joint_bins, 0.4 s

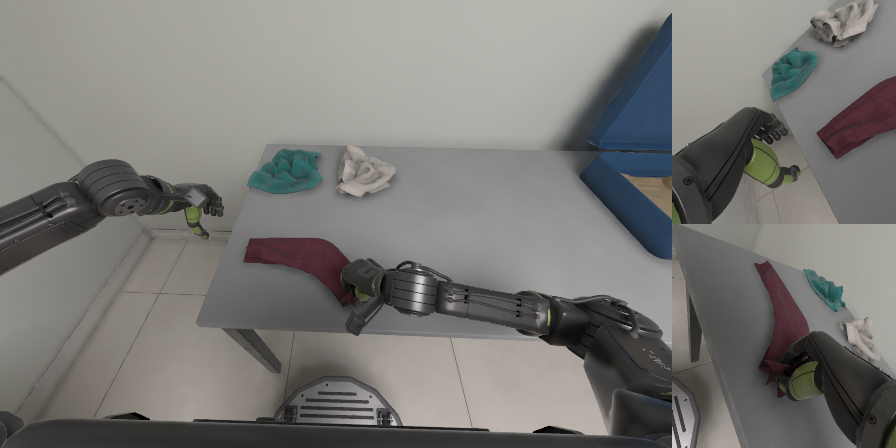R joints 43 39 -77 130 22 -70 50, 348 -34 775, 2 3 -100, 80 60 4, 2, tips 16 42 121, 21 57 124, 4 60 123, -13 59 121, -28 61 109. L joints 60 74 -63 121 57 -66 45, 458 302 899, 0 0 -100, -100 9 0, 51, tips 15 -14 124, 21 -80 125, 4 -80 125, -13 -80 122, -28 -83 110. Torso joints 367. Base. Head 1 50. Camera 97 3 1332, 64 2 -77, 3 -100 0

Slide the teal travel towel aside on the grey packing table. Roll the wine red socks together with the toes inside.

129 126 129 126 129 128 127 0 127 130 128 127 126 128 128 127 128 128 126 128 128 127 128 128 128 128 128 128 128 128 137 128 128 128 128 128 128 128 128 128 128 128 128 128 128 128 128 128 128 128 128 128
